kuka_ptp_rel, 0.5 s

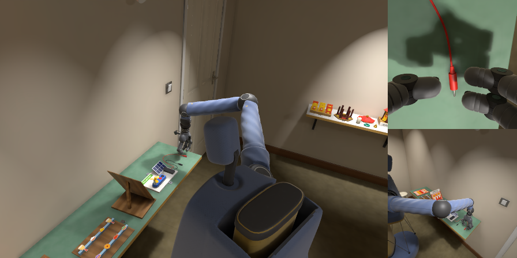R joints 116 47 -133 87 -67 19 -162, 832 -490 823, 0 1 -100, 32 -95 -1, 23, tips 0 -24 159, 15 22 160, -15 22 160. Torso joints 569. Base. Camera -394 632 1950, 62 -61 -49, -67 -74 7

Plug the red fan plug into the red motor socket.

PTP_REL {A1 -1.30, A2 0.22, A3 -0.16, A4 0.36, A5 1.48, A6 -1.36, A7 -0.99}
GRIP(23.5)
